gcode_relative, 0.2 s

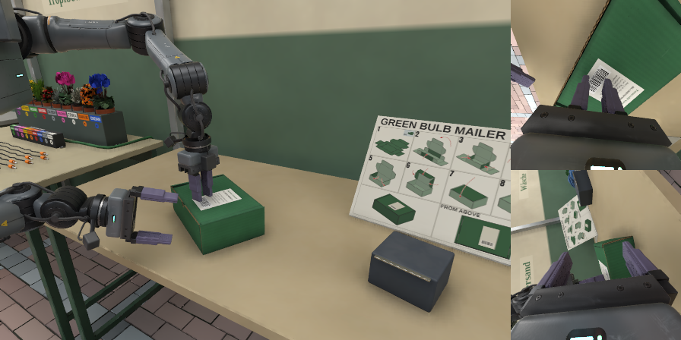R 367 -170 113, 96 -16 -24, -24 4 -97, 94. L 457 -54 107, 0 0 -100, 84 55 0, 26. Base. Camera 374 -795 458, 28 89 -37, 95 -31 -3

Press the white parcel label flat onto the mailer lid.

T2 G91 G1 X6.3 Y6.5 Z34.2 A0.0 B0.0 C0.0 S63.2
